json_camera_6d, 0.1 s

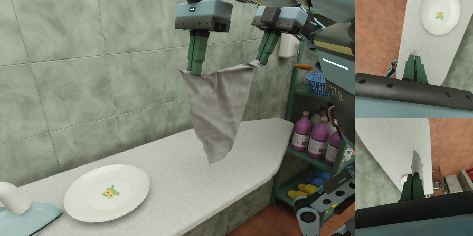R 215 -150 570, -31 91 26, 55 40 -73, 2. L 35 -100 456, -11 95 30, -56 -31 77, 2. Camera 1287, -3 -92 -40
{"right": {"position": [0.215, -0.150, 0.570], "rotation": [0.774, 0.081, 0.628, 0.552, 0.399, -0.732], "gripper": 0.002}, "left": {"position": [0.035, -0.100, 0.456], "rotation": [-0.823, 0.079, -0.562, -0.556, -0.311, 0.771], "gripper": 0.002}}

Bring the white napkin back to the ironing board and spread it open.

{"right": {"position": [0.205, -0.156, 0.582], "rotation": [0.839, 0.122, 0.530, 0.439, 0.423, -0.792], "gripper": 0.000}, "left": {"position": [0.050, -0.098, 0.449], "rotation": [-0.885, 0.049, -0.463, -0.451, -0.337, 0.827], "gripper": 0.000}}
